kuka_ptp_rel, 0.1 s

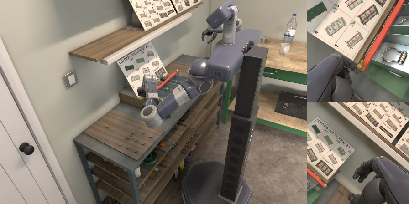R joints 96 54 -21 112 95 -99 -19, 330 -429 399, 47 13 -87, 85 23 48, 30, tips 15 24 125, 24 69 125, 6 69 125, -10 40 66, -21 40 59. L joints 54 67 -89 106 55 -63 23, 494 136 157, -1 0 -100, -87 49 1, 47, tips 15 -2 125, 17 -85 126, 7 -43 74, -10 -40 66, -21 -39 60. Torso joints 666. Base. Camera -337 1158 1038, 50 -65 -57, -82 -56 -7

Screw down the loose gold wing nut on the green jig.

R: GRIP(30.2)
L: PTP_REL {A1 -1.35, A2 0.03, A3 0.33, A4 -0.91, A5 -0.26, A6 -0.05, A7 0.41}
L: GRIP(48.5)
L: SET_index({index_x -0.8, index_y -1.4, index_z 0.2})
